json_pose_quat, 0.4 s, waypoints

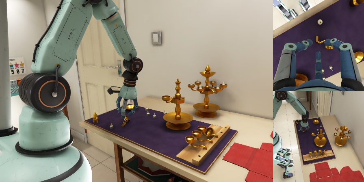R 347 18 80, -8 22 -97, 88 47 3, 40, tips 0 -28 147, 24 14 146, -24 14 146. Base. Camera -299 -571 418, 76 60 -25, 60 -79 -6
{"arm": {"position": [0.347, 0.018, 0.080], "rotation": [0.092, -0.508, -0.853, -0.073], "gripper": 0.040, "thumb": [0.000, -0.028, 0.147], "index": [0.024, 0.014, 0.146], "middle": [-0.024, 0.014, 0.146]}, "base": [0.000, 0.000, 0.000]}

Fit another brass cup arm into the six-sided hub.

{"arm": {"position": [0.359, 0.022, 0.104], "rotation": [0.127, -0.461, -0.875, -0.079], "gripper": 0.045, "thumb": [0.000, -0.031, 0.147], "index": [0.026, 0.016, 0.146], "middle": [-0.027, 0.015, 0.146]}}
